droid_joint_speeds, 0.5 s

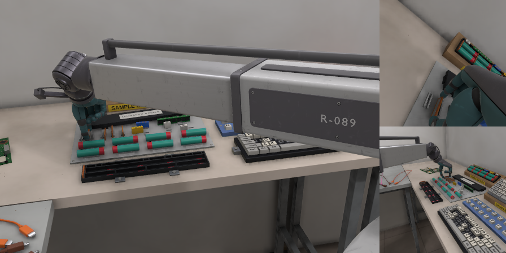R joints -26 85 308 -31 -64 59, 863 314 15, -1 0 -100, 91 -41 0, 18, tips 15 21 122, 15 73 123, 7 35 84, -9 31 76, -18 32 68. Torso joints 592. Base. Camera -117 513 494, 80 -41 -44, -47 -88 -4

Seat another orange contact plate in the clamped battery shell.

[-0.03, 0.07, -0.059, 0.02, -0.05, -0.04, 0.99, 0.000, 0.007, -0.003, 0.001, -0.006, -0.002, 0.000, -0.004, -0.013, 0.001, -0.003, -0.011, 0.002, -0.001, -0.013, 0.000, 0.000, 0.000, 0.000]
